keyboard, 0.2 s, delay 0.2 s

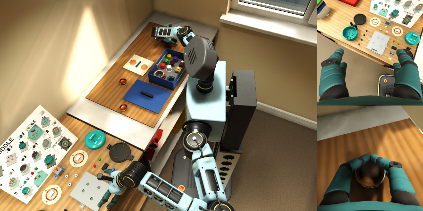R 15 1268 1479, 51 71 49, 69 0 -72, 0, tips 19 -8 131, 19 8 131, -19 42 132, -19 -42 132. L -279 1004 308, -61 79 4, 6 0 100, 112, tips 19 66 131, 19 -66 131, -19 -66 131, -19 66 131. Base. Camera 1316, -6 82 57, 100 7 0

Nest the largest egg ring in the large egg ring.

R> d3 r34 s7 k1 e5 j1
